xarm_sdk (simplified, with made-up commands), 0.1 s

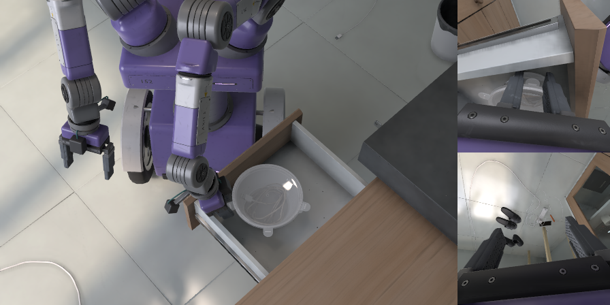R 446 -212 142, 33 -9 -94, 26 97 0, 94. L 501 111 69, -6 32 -95, -95 -31 -4, 32. Camera 1111 191 1410, -49 -5 -87, -6 100 -3
right.set_servo_cartesian([445.6, -211.9, 141.8, 179.9, 20.0, 165.0])
right.set_gripper_position(850)
left.set_servo_cartesian([501.1, 111.2, 68.9, -177.7, 18.6, -71.3])
left.set_gripper_position(287)

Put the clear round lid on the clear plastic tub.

left.set_servo_cartesian([501.2, 111.1, 69.3, -177.6, 18.6, -71.2])
left.set_gripper_position(333)
